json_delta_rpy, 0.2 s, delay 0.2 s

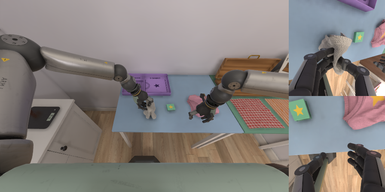R 394 -329 889, 0 1 -100, -1 -100 -1, 56, tips 0 -37 145, 23 36 146, 0 37 146, -23 37 146. L 484 -25 892, 0 -45 -90, 1 -90 45, 1, tips 0 9 141, 23 -15 147, 0 -10 148, -23 -14 146. Base. Head 0 52. Camera 130 -1 1443, 62 0 -79, 0 -100 0

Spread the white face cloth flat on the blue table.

{"right": {"grip": 0.44}, "left": {"position": {"x": -0.3, "y": 11.5, "z": -3.4}, "rotation": {"roll": -0.7, "pitch": 0.1, "yaw": -0.5}, "grip": 0.00}}
